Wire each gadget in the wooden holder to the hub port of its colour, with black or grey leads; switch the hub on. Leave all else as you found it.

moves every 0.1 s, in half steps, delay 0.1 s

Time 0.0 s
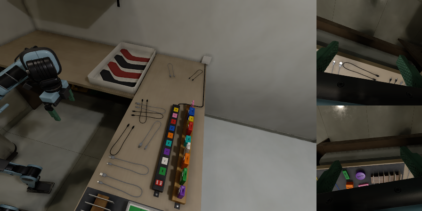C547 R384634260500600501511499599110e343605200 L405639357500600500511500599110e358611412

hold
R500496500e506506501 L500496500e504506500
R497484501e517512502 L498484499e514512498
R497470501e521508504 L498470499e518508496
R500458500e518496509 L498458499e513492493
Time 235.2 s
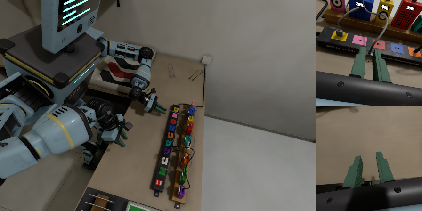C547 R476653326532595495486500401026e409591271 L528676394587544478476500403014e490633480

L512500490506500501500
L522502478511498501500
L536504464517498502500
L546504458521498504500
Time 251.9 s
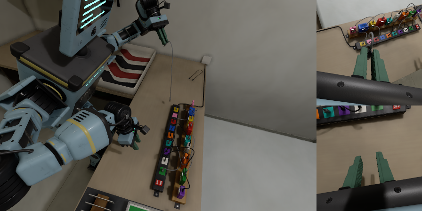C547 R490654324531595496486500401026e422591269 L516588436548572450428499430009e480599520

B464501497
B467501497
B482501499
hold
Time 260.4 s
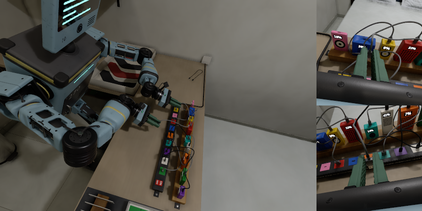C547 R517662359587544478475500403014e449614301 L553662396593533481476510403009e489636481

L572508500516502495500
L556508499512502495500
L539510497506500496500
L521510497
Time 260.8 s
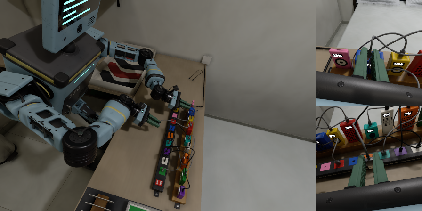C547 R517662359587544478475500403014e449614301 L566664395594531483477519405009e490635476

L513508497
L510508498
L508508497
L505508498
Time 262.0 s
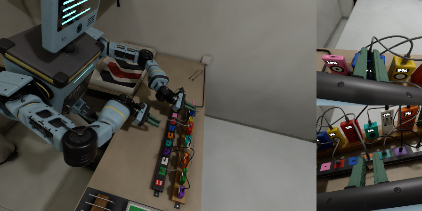C547 R516662359587544478475500403014e449614301 L570666394592536484476519405009e490634472

L490508497499502488500
L486508493500502487500
L487506489502502487500
L491504487504502493500
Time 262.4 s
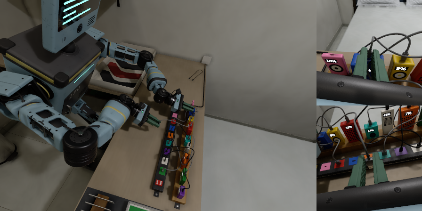C547 R516662359587544478475500403014e449614301 L568666393595527483477522405009e489637473

L494504486506500496500
L496504487507500499500
L497504487e503492490
L499508493491502504500
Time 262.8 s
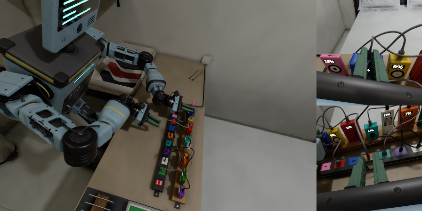C547 R516662359587544478475500403014e449615301 L568666391596525485478527406009e490636470

L499508497476502508500
L502512501471504508500
L502514505473502509500
L503518508480502508500
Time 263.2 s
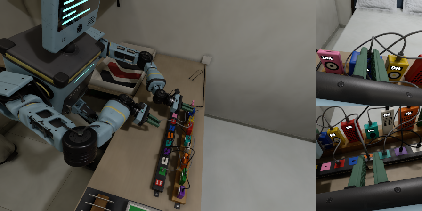C547 R516662359587544478475500403014e449615301 L568666393595525480477508403009e489639474

L503520508485502508500
L502518505490502511500
L502518501496502513500
L503516499501500516500
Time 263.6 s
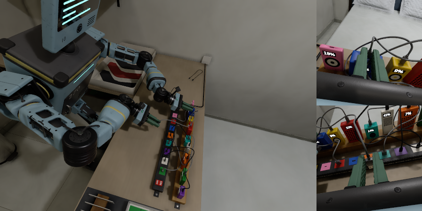C547 R516662359587544478475500403014e449615301 L568667394593528477476500403009e488639477

L501512498504500518500
hold
hold
L498512499497500492500
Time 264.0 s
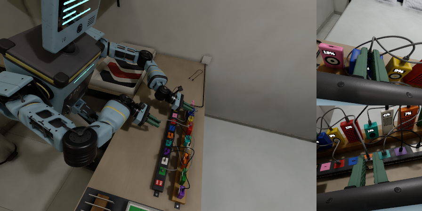C547 R516662359587544478475500403014e449615301 L569667394591534477476500403009e489638477

L498510499494500481500
L498510499494500477500
L498510499494500477500
L498510499496500487500
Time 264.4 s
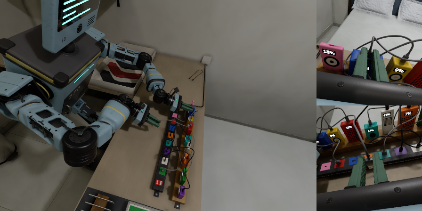C547 R516662359587544478475500403014e449615301 L568667395596517476476499403010e487644477

hold
hold
L501508498
L500506500500500500517
L500504500
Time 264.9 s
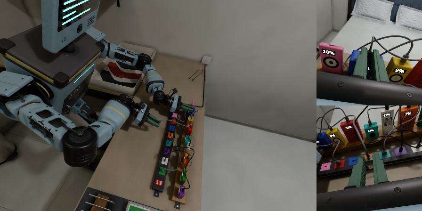C547 R516662359587544478475500403014e449615301 L568667395596514477476499403014e487644477

L498500499
L491500500
L482496504
L467488512
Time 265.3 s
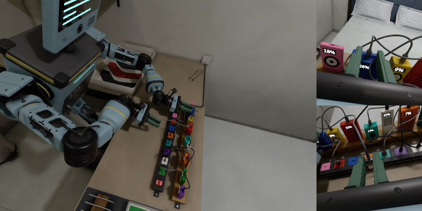C547 R517662359587544478475500403014e449615301 L566667395596514476476499403026e487644478

L453484519
R500500500 L443480529e494492544
L437478540e493486555
R500502500 L433478549500500504500
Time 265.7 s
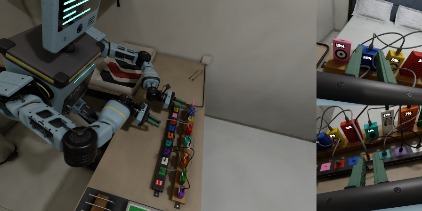C547 R517662359587544478475500403014e449614301 L554663401596514476476499403026e485643488

R501504503 L430480554504500511500
R504506506 L435482554508502524500
R504512509 L437486554511504537500
R504516509 L438488552515504546500
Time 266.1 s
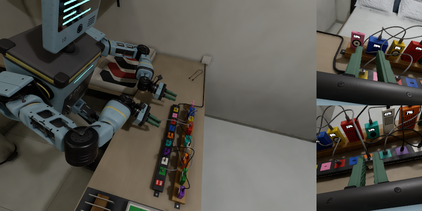C547 R517663360587544478475500403014e449616302 L539659413592532476475499403026e482637502

R504518509 L436492551517504551500
R505518512 L436490551518504554500e489440539
R508520515 L434488552517504555500e488440537
R511526519 L432488551517506555500
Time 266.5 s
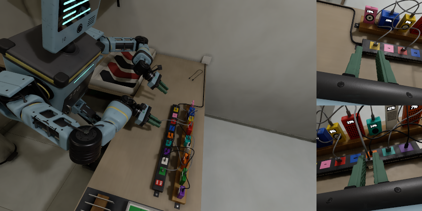C547 R519667363587544478475500403014e451618305 L525657424572566479471501404026e479625512

R511534523 L429488552517506555500
R511532523 L432486551516504553500
R512532521e512514526 L438486547516504548500
R510524516 L453488535512502538500
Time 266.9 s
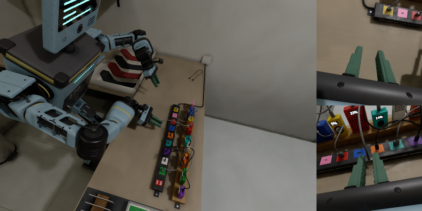C547 R521675368587544478475500403014e454623311 L510654435541590487467501406026e476617517

R505516512500498500500 L470490523507502526500
L486494511
L496498503
hold
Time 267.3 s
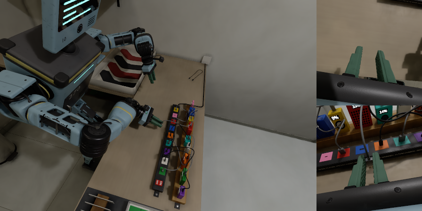C547 R522677369587544478476500403014e454624312 L506653438530595489466500406026e475616518

R500500500 L500500500
R502500501
R514500503495502502500
R530502504490502502500
R548504506485502504500
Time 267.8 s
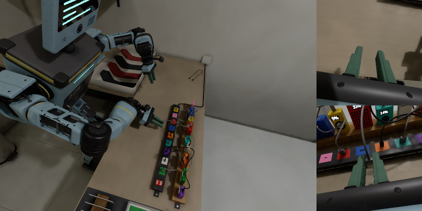C547 R525677370587543476475496403014e455624315 L506653438530595489466500406026e475616518

R561506508482502504500
R555506507487502504500
R539510502492500503500
R523510498
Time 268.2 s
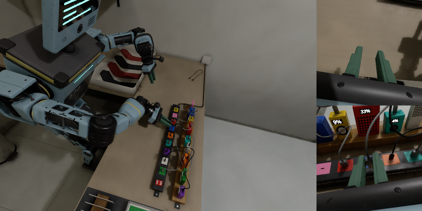C547 R536678371585543470474486404014e458624324 L506653438530595489466500406026e475616518

R513508496
R508506497
R507508499
R507510499
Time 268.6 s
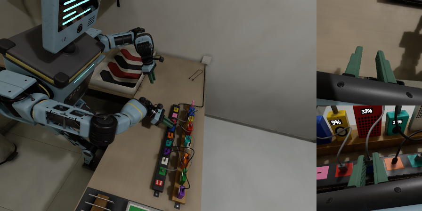C547 R539680370585543471474485404014e458625324 L506653438530595489466500406026e475616518

R508512497499500502500
R509514496
R511514496
R512514495
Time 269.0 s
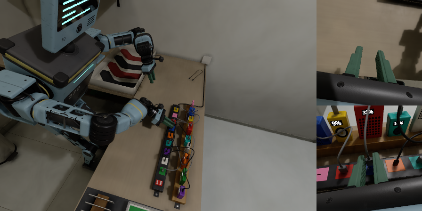C547 R540680370585543470474485405014e458626325 L505653438530595489466500406026e475616518

R512512495
R511510501501500498500
R505510507500500496500
R503510513499498493500
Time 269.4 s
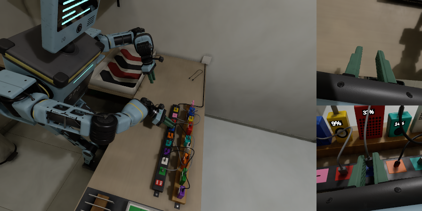C547 R540680371586541470474484405014e459626326 L505653438530595489466500406026e475616518

R498510513501498494500
R496512507509498496500
R496512504517498497500
R496514504521498497500
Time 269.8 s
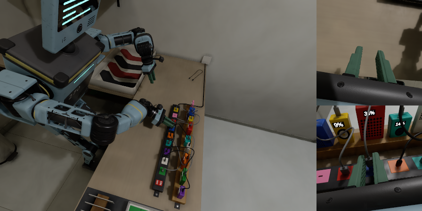C547 R540680371588538472473490404014e458628325 L506653438530595489466500406026e476616518

R494514504521498499500
R494520504513498500500
R496526504507498504500e498506499
R496532503504498509500
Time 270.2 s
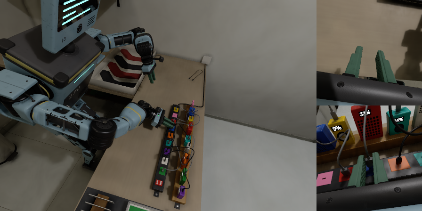C547 R540680370590536475473500404014e457629322 L505653438530595489466500406026e475616518

R496538503505498516500
R496544503505498521500
R496548503506498523500
R497548501505500521500
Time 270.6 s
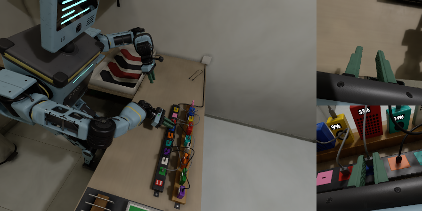C547 R540684370587544477474500403015e457629322 L505653438530595489466500406026e475616518

R499526502502500510500
R499522502498500495500
R499522502495500484500
R499522502495498479500
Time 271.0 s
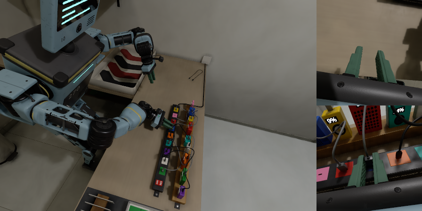C547 R539684370589538475473500404014e457631323 L505653438530595489466500406026e475616518

R496520503495498479500
R496522503496500489500
hold
hold
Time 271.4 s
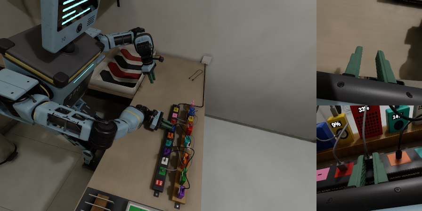C547 R539684370593526474473500404014e457634324 L505653438530595489466500406026e475616518

R499516502501498503500
R499512502501500503517
R500508500
R498502499500500500500
R492500494
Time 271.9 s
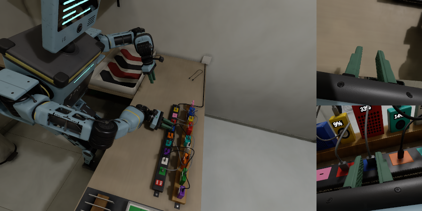C547 R540684372593526475474500403031e457634324 L506653438530595489466500406026e475616518

R485496499
R470488507
R456478512e501482489
R447464512
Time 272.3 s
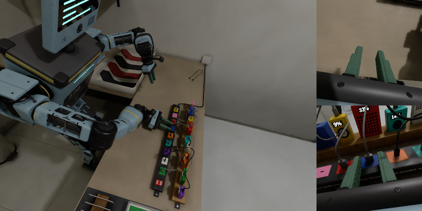C547 R534682372593526474474500404031e457632322 L506653438530595489466500406026e475616518

R442452509501500503500 L503502504500498500500
R438450494504500511500 L515502514500492500500
R437454473504500520500 L527504527499484497500
R438460449504498531500 L541506543498476495500
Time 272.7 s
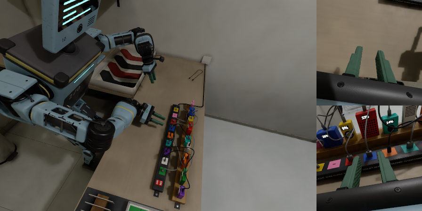C547 R521672372592532475474500403031e455624314 L508653440531595490470500405026e474616519

R436468432509496540500 L553508556499470493500
R432474426510496543500e442442402 L555508559499468493500
R431474423509496545500 L555508559499468493500
R430474425511494546500 L557506560500468491500
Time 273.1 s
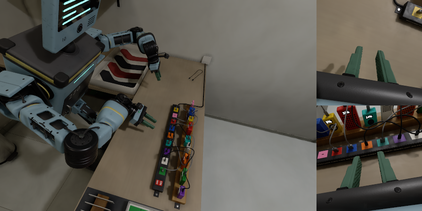C547 R507665357579558480477498403031e443612293 L519655452537593497492499400026e470617524

R430474425511494546500 L557508560502468492500
R429472424509496545500 L555508559502468492500
R428470426510496543500 L555508559502468492500e495496506
R430470429512496544500 L556508562502468492500
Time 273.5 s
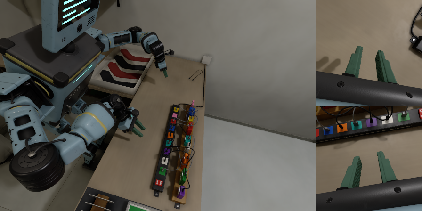C547 R491659340556582488482498402031e424604277 L532656465542591507517500401026e468618526

R435472434511496541500 L558510563504468493500
R453478452507496530500 L558522563504468493500
R471486470505498521500 L559532565504468491500
R486494484 L562540569506470492500
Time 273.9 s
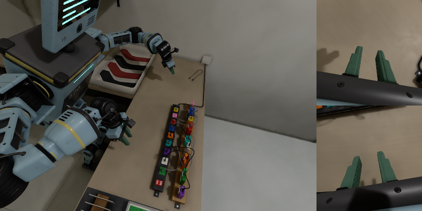C547 R479654328534594495486500401031e412602270 L544660479543588519541500409026e469619525

L563546570505470494500
L562548569505470494500
L562548569505470494500
L560548568504470493500e525514468
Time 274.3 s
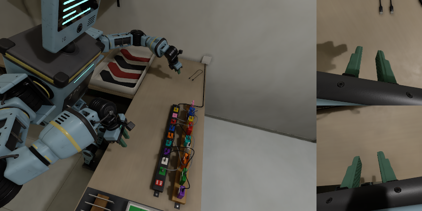C547 R478653327531595496486500401031e411602270 L558670495541585532561501420026e473624520

L556544562504472493500
L544532547503478495500
L528522530502486496500
L513510513
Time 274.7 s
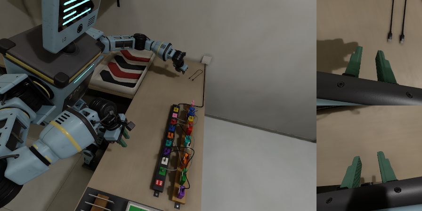C547 R478653327531595496485500401031e412603270 L569678507537583541575500434026e478626513

hold
hold
L500500500
hold
B505500500
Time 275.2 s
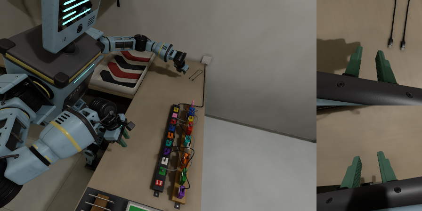C547 R478653327531595496485500401031e412603270 L570679508537583542575500434026e478626513

B516500501
B529500501
L508506497502500501500 B534500501
B526500501
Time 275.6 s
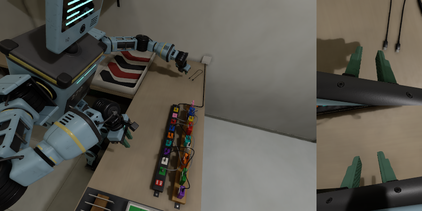C547 R486653325532595496486500401031e422603267 L577679507537583542576500434026e488626510

B511500501
hold
hold
hold
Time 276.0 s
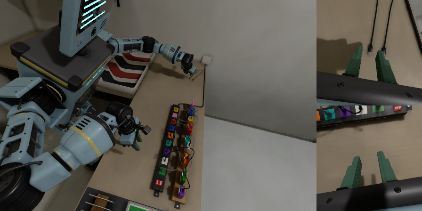C547 R491653324532595496486500401031e425603267 L582679506537583543576500435026e491626510

hold
hold
hold
hold
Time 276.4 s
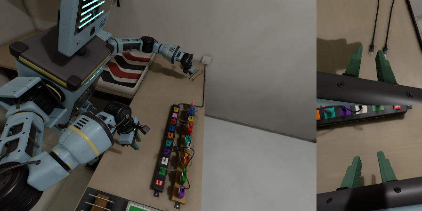C547 R491653324531595496486500401031e425603267 L582679506537583543576500435026e491626510

L500500500
hold
L502504501
L509512504
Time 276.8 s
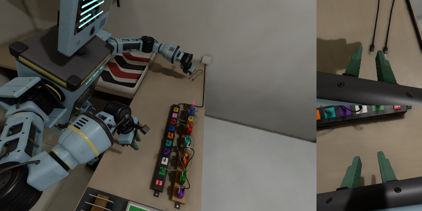C547 R491653324531595496486500401031e425603267 L582679506537583543576500435026e491627510

L517524506500498500500
L523538507
L525544508
L518538509
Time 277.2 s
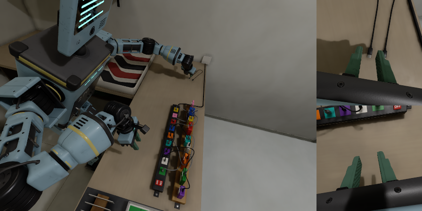C547 R491653324531595496486500401031e425603267 L586686508536583543576500435026e494630504

L508528506
L503518504
L502512501
hold
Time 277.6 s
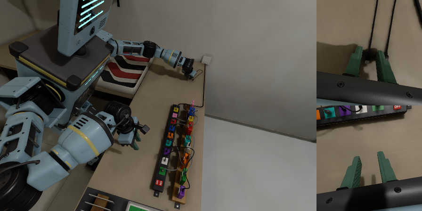C547 R491653324532595496486500401031e425603267 L588691509536583543576500435026e494632501

hold
hold
hold
L499504502500500500474
hold
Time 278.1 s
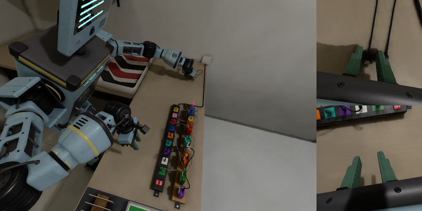C547 R491653324532595496486500401031e425603267 L588691509537582543576500435023e494632502

L499504502
hold
hold
hold
hold
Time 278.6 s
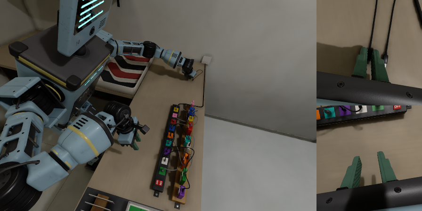C547 R491653324532595496486500401031e425603267 L588691509537582543576499435009e494632502

hold
L494502499
L487498494
L477496484
L465492476
L452494462
